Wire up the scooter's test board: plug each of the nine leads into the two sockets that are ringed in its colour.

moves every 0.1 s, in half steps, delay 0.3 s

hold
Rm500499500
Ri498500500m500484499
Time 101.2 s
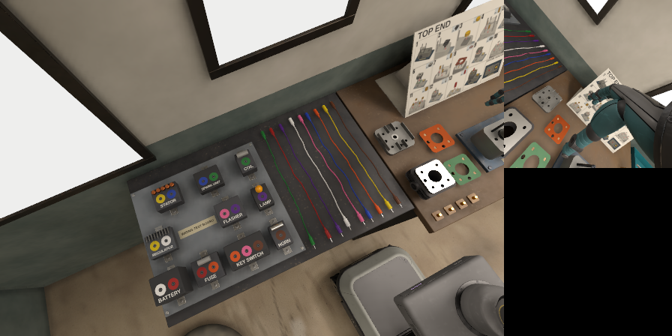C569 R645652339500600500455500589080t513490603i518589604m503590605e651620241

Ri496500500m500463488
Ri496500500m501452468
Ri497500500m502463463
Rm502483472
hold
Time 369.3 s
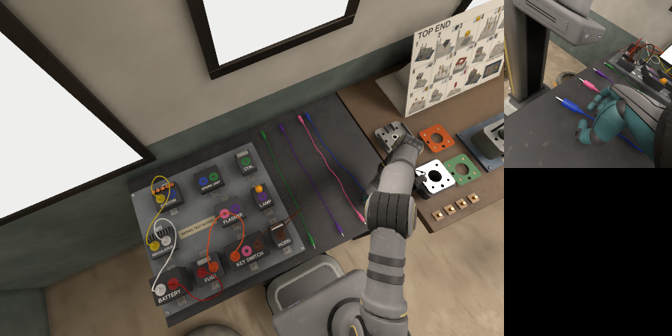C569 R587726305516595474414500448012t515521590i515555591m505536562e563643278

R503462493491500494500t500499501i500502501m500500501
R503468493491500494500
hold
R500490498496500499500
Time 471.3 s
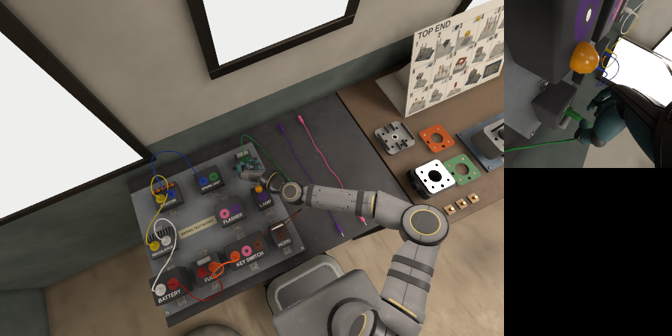C569 R481704335475538589403496474010t514523590i514555592m506536560e586659273

R538482486438490474500
R555500491433488472500
R570508492431486469500
R582512492431486469500
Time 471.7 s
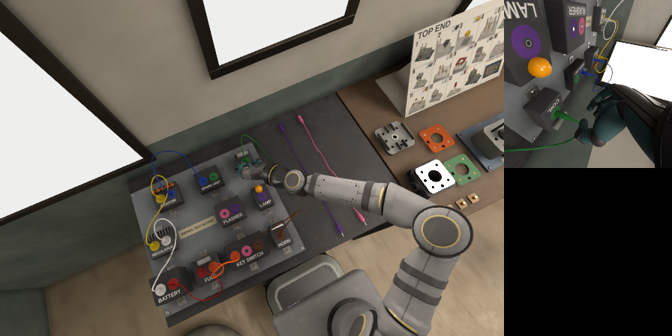C569 R485697330477562575404499472010t514523591i514555592m506537562e581633269

R592512490430484467500
R596514489430484467500
R595518487428484465500
R589530488428484465500
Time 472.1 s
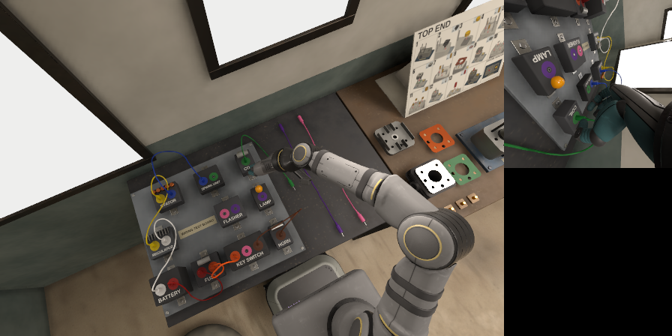C569 R496700328485588545407502464010t514523591i514555592m506537562e569620264

R580542490430484465500
R564554493435484468500
R548560495442486473500
R532554496455490478500
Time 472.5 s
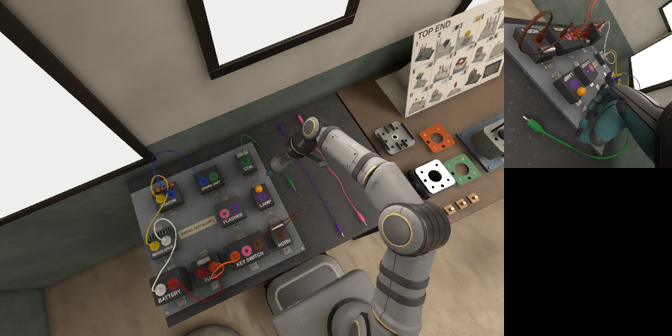C569 R511703325499600507411502455010t514523591i514555592m506537562e563625269

R520540496468492484500
R510524498
hold
hold
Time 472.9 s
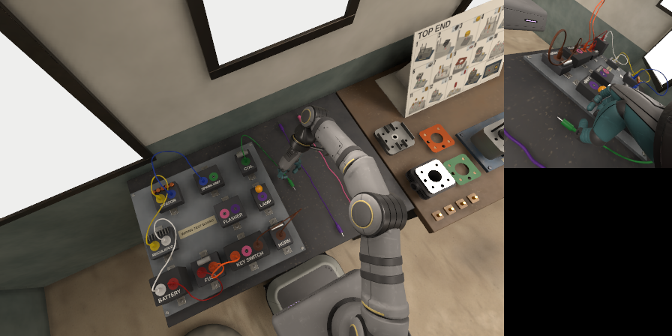C569 R518711323514596477414500449010t514523591i514555592m506537562e556643278

hold
hold
hold
hold
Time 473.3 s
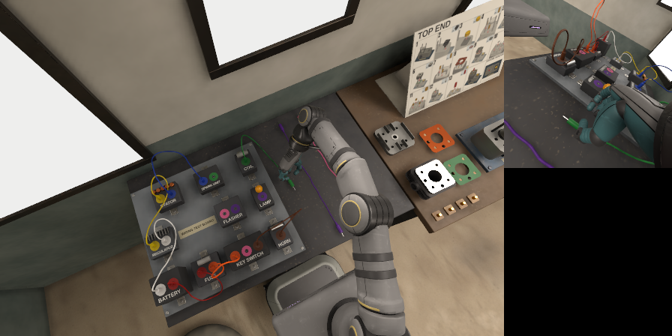C569 R519713323517594472415500447010t514523591i514555592m506537562e553650280

R500512498498502498500
R502528498495504497500
R503548495493508495500
R503558495493508495500
R503558495
R502548498498504498500
